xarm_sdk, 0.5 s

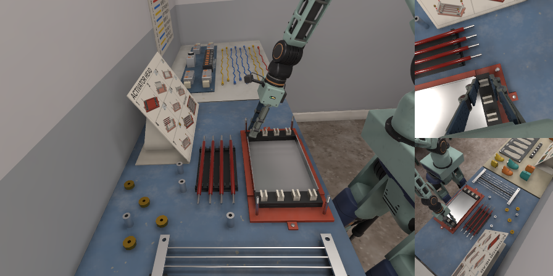R 352 -311 53, 33 1 -94, -1 -100 -1, 33. Base. Camera 451 459 564, 8 -82 -57, -100 -4 -8
arm.set_servo_cartesian([352.4, -310.8, 53.4, -179.4, -19.4, -0.8])
arm.set_gripper_position(205)
base.move(0.0, 0.0, 0.0)

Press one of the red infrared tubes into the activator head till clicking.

arm.set_servo_cartesian([360.7, -297.5, 86.1, -178.0, -18.0, -9.5])
arm.set_gripper_position(187)
base.move(0.0, 0.1, 0.0)
